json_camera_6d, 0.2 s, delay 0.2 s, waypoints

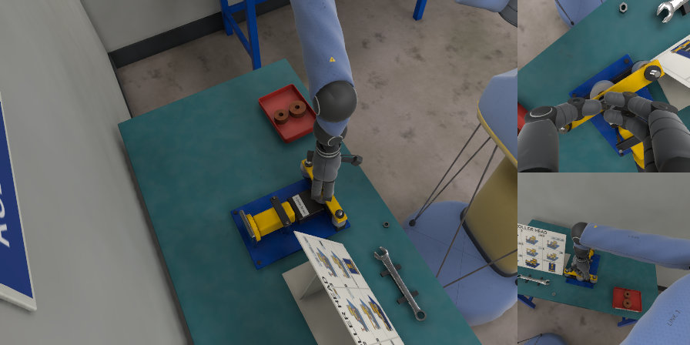R 181 35 1198, 8 51 86, -22 85 -48, 3, tips 0 -15 159, 15 10 160, -15 11 161. Base. Camera 1182, -8 -51 -86
{"arm": {"position": [0.181, 0.035, 1.198], "rotation": [0.972, 0.152, -0.180, -0.222, 0.848, -0.482], "gripper": 0.003, "thumb": [0.000, -0.015, 0.159], "index": [0.015, 0.010, 0.160], "middle": [-0.015, 0.011, 0.161]}, "base": [0.000, 0.000, 0.000]}

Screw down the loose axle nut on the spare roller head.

{"arm": {"position": [0.181, 0.037, 1.199], "rotation": [0.813, 0.465, -0.351, -0.577, 0.725, -0.376], "gripper": 0.000, "thumb": [0.000, -0.008, 0.155], "index": [0.015, 0.006, 0.158], "middle": [-0.015, 0.003, 0.156]}, "base": [0.000, 0.000, -0.001]}
